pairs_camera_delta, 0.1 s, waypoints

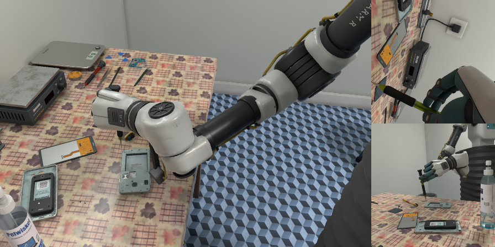R -151 -35 708, -10 -30 95, -100 4 -9, 4, tips 15 37 124, 24 56 125, 6 57 125, -10 37 58, -21 40 53. Camera 577, 1 -76 -65

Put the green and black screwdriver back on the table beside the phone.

position x=-5 y=-5 z=+11 rotation rx=-13.9 ry=+0.6 rz=+1.3 grip=-4 thumb thumb_x=+3 thumb_y=+27 thumb_z=-12 index index_x=-2 index_y=-13 index_z=-5 middle middle_x=-1 middle_y=-14 middle_z=-7 ring ring_x=+0 ring_y=+0 ring_z=+0 little little_x=+0 little_y=+0 little_z=+0
